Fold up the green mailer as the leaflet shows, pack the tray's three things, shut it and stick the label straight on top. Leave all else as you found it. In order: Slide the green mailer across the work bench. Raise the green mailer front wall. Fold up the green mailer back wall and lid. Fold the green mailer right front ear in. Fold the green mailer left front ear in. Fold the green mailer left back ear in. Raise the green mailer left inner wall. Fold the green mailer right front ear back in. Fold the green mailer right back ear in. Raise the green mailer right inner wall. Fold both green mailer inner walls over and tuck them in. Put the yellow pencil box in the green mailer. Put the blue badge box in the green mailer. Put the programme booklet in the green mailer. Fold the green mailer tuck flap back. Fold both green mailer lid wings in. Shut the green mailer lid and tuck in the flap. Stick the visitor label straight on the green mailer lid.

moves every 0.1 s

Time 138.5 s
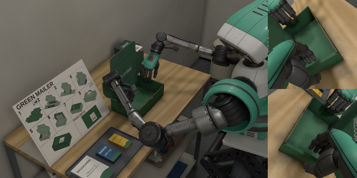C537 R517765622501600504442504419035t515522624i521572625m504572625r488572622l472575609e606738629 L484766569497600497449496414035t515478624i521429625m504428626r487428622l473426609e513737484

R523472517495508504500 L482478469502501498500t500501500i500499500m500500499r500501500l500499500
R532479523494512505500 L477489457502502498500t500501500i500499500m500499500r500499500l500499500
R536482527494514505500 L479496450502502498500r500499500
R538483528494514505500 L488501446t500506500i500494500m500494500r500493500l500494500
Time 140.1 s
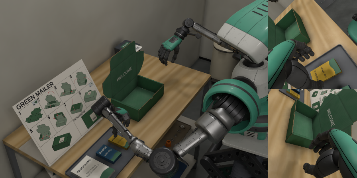C537 R540752638489599492421486440036t515521624i521572625m504572625r488572622l472575609e635739636 L479766524500600500447500415065t515493624i521414625m504413625r487413622l473411609e520734448

L499515501501499499500
L497530501502497499500e504506499
L497535501502497499500
L498530501502498499500
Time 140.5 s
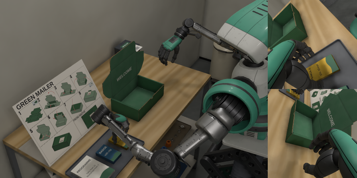C537 R540752638489599492421486440036t515521624i521572625m504572625r488572622l472575609e636739636 L478775525501600502449502414065t515493624i521414625m504413625r487413622l473411609e521737448

L500526501
R500500500 L500521501
L500513500
hold
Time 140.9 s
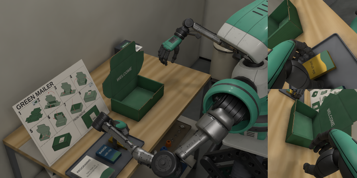C537 R539753638489599492421486440036t515521624i521572625m504572625r488572622l472575609e635739636 L478784525502600503450504414065t515493624i521414625m504413625r487413622l473411609e523740449

hold
Lt500497500i500503500m500503500r500503500l500503500
Lt500491500i500509500m500508500r500508500l500508500
Lt500488500i500512500m500512500r500512500l500512500
Lt500488500i500512500m500512500r500512500l500511500
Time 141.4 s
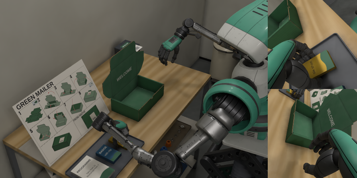C537 R539752638489599492421486440036t515521624i521572625m504572625r488572622l472575609e635739636 L478784525502600503450503414048t515486624i521423625m504423625r487423622l473421609e523739449

Lt500490500i500505500m500505500r500505500l500504500
Lt500501500i499500500m501500500l500504500
Lt500496499i500501499m500500499r500501500l500503500
Lt501491499i500504499m500502499
Lt501488498i500506499m500503499
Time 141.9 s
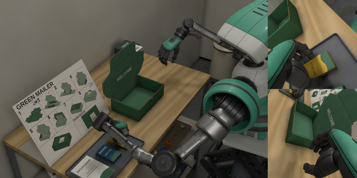C537 R539752638489599492421486440036t515521624i521572625m504572625r488572622l472575609e635739636 L478784525502600503450503414045t515485624i521425625m504425625r487425622l473427609e523739449

Li500505500r500502499
Lt500488499i500507500m500504500l500502500
hold
Li500507499
L500498500
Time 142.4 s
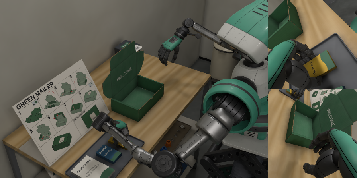C537 R540752638489599492421486440036t515521624i521572625m504572625r488572622l472575609e635739636 L478784525502600503450503414043t515484625i521426626m504425626r487425621l473429609e523740449

L500487500
L500474501
L499468506
L498469513499501500500
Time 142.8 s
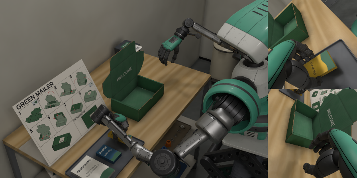C537 R540752638489599492421486440036t515521624i521572625m504572625r488572622l472575609e635739636 L477774527502600503450504414043t515484625i521426626m504426626r487426621l473429609e521737449

L497471527499502501500
L495473540499502501500
L496476550498502501500
L499479556498502501500t499488498r501501500
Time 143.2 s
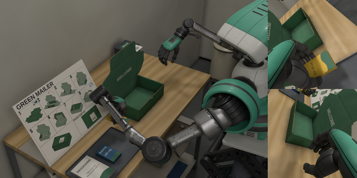C537 R539752638489599492421486440036t515521624i521572625m504572625r488572622l472575609e635739636 L476765541501600501447502415043t515484625i521426626m504426626r487426621l473429609e514736464

L506484557499502502500
L514489556
L522495555
L528498554e501498535
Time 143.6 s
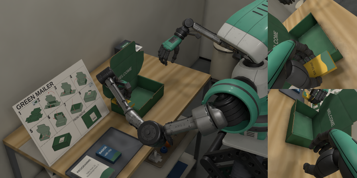C537 R539752638489599492421486440036t515521624i521572625m504572625r488572622l472575609e635739636 L482760568500600500445500416043t515484624i521426626m504425626r488425622l473429609e511734483

L532500554e503499533
L533501554501500501500
L533502553
L532502550
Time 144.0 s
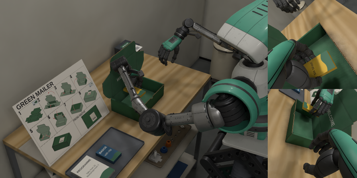C537 R539752638489599492421486440036t515521624i521572625m504572625r488572622l472575609e635739636 L496760591500600500445500416043t515484624i521426626m504425626r488425622l473429609e513734499

L527508543
L522515534
L514522522
L508529513
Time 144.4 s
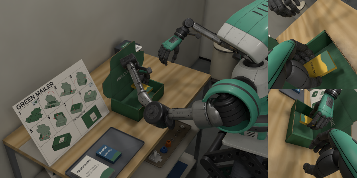C537 R540752638489599492421486440036t515521624i521572625m504572625r488572622l472575609e635739636 L504766604500600499445500416043t515484624i521426626m504425626r488425622l473429609e518734510

L504531506
L503531503
L501527501
L500522500
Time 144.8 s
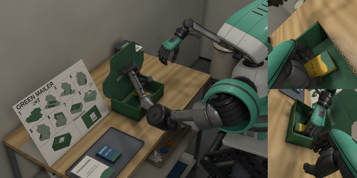C537 R539752638489599492421486440036t515521624i521572625m504572625r488572622l472575609e635739636 L505781606500600500446500416043t515484624i521426626m504425626r488425622l473429609e521738511

L500515500
L500510500500501501500
L501505500
hold
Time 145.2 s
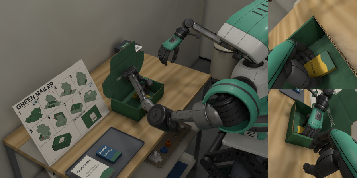C537 R539752638489599492421486440036t515521624i521572625m504572625r488572622l472575609e635739636 L505784606500600500445500417043t515484624i521426626m504425626r488425622l473429609e522739512

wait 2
Lt500494499i500503499m500502499r500501500
Lt499500500i500501500m500501500r500501500
Lt500501500i500499500m500499500r500499500l500499500
Lt500501500i500498500m500498500r500498500l500498500
Lt500501500i500497500m500497500r500497500l500497500
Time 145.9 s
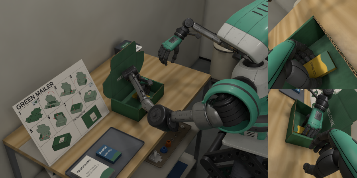C537 R539752638489599492421486440036t515521624i521572625m504572625r488572622l472575609e635739636 L505784606499600500445500417047t514486624i521424625m504424626r488424622l473428609e522739512

Lt500502500i500497500m500497500r500496500l500496500
Lt500506500i500492500m500492500r500492500l500489500
L500500500t501504500l500488500
Li500495500m500495500
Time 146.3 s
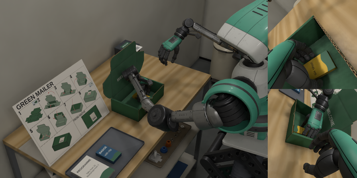C537 R539752638489599492421486440036t515521624i521572625m504572625r488572622l472575609e635739636 L505785606499600500445499416059t515491624i521417625m504416626r488416622l473416610e522739512

hold
L500489500l500499500
L500471500
L500458499
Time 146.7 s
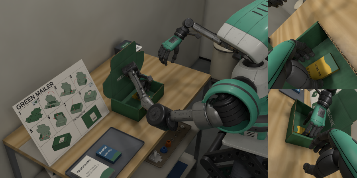C537 R539753638489599492421486440036t515521624i521572625m504572625r488572622l472575609e635739636 L505777606499600500445500417060t515491624i521416625m504416626r488416622l473414609e521738512

L500455498t500499500e489484498
L495461490
L486472477
L477484462500499499500
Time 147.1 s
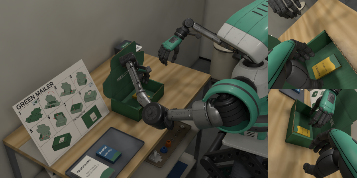C537 R540753638489599492421486440036t515521624i521572625m504572625r488572622l472575609e635740636 L501762599499600500445500417059t515490624i521416625m504416626r488415622l473414609e517733508

L470493450
L467497444
L467499443
L466500443499501499500
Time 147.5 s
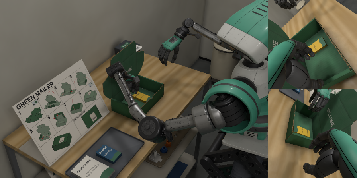C537 R539752638489599492421486440036t515521624i521572625m504572625r488572622l472575609e635740636 L488761576499600501445500416059t515490624i521416625m504416626r488415622l473414609e512735491

L466500443
L469500442t500501500i500499500r500499500l500499500
L473501440
L478503438t500503500i500497500m500497500r500497500l500499500
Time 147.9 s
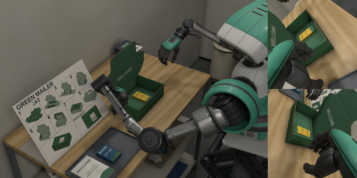C537 R539753638489599492421486440036t515521624i521572625m504572625r488572622l472575609e635740636 L475761551499600501445500417060t515491624i521415625m504416626r488415622l472413609e512735475

L482505437499500499500l500498500e505495457
L485506436t500505500i500496500m500495500r500496500
L487506435l500497499
L489507435t500505500i500495500m500496500r500496500l500496498
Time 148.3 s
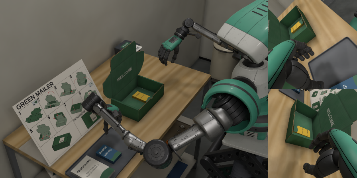C537 R539752638488599492421486440036t515521624i521572625m504572625r488572622l472575609e635740636 L470763527499600500445500416069t515495624i521412626m504411626r488411622l472411609e515733456

L489507435500500499500r500497500
L491505450i500498500
L495502475
hold
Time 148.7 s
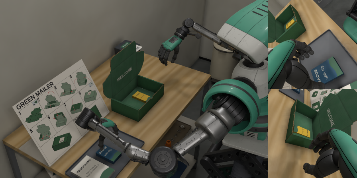C537 R540752638489599492421486440036t515521624i521572625m504572625r488572622l472575609e635740636 L466766506500600501445501416074t515498624i521409626m504409626r488408622l473411609e519730445

hold
L501500501
L500509500500499500500
L499523500501497499500
